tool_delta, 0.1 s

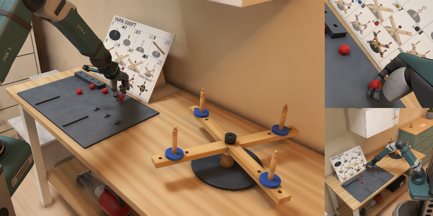R -162 618 1182, 0 100 0, 53 -1 85, 8, tips 15 30 124, 16 63 125, 6 44 71. Base. Camera 655, 1 49 87, 100 -1 0

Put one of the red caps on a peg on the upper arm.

R464487482500500507492t501507498i501493498m500500497 B500500500
